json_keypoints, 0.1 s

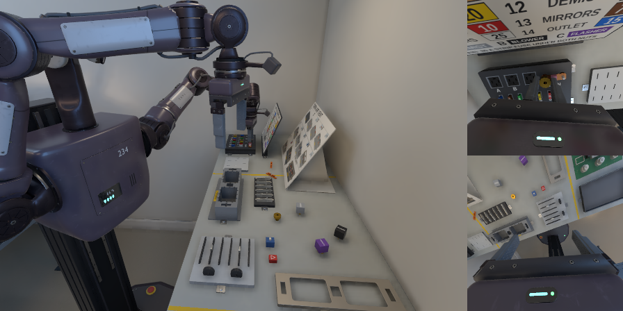R 437 80 355, 0 0 -100, 0 -100 0, 110. L 261 763 67, 0 1 -100, 9 -100 -1, 23. Base. Camera 629 -380 536, -34 84 -43, 93 37 -2
{"right": {"points": [437.2, 79.8, 475.4, 436.9, 144.5, 355.2, 436.9, 14.5, 355.5]}, "left": {"points": [260.0, 762.3, 186.5, 262.4, 741.5, 66.4, 258.6, 784.5, 66.6]}, "base": [0.0, 0.0, 0.000]}

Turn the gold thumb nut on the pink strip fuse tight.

{"right": {"points": [437.1, 80.0, 475.4, 436.8, 144.6, 355.2, 436.9, 14.6, 355.6]}, "left": {"points": [259.6, 762.6, 186.4, 258.8, 753.0, 66.4, 261.4, 773.0, 66.4]}, "base": [0.1, -0.1, 0.000]}
